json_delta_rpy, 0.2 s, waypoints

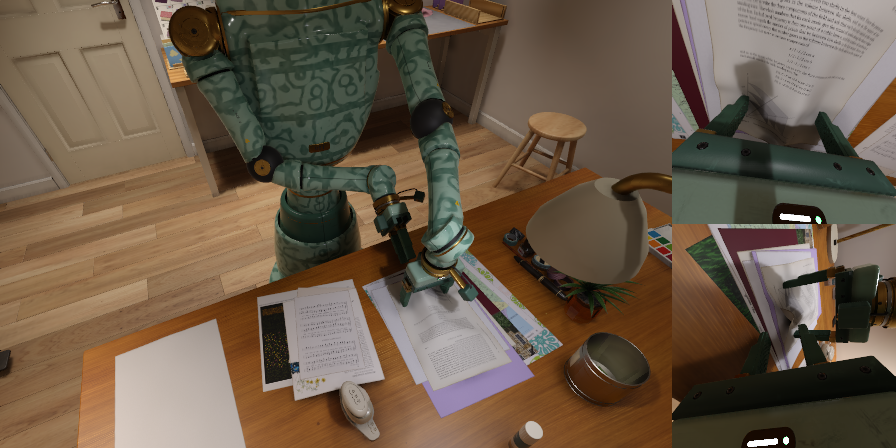R 482 122 43, 87 4 -50, 50 2 87, 40. L 578 125 15, -11 0 -99, 4 -100 0, 94. Base. Camera 976 -188 695, -70 19 -69, 29 96 -3

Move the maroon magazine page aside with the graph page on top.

{"right": {"position": {"x": 18.3, "y": -2.0, "z": -1.5}}, "left": {"position": {"x": -1.4, "y": 0.8, "z": -3.5}, "rotation": {"roll": 0.0, "pitch": 0.3, "yaw": 0.1}, "grip": 0.84}}
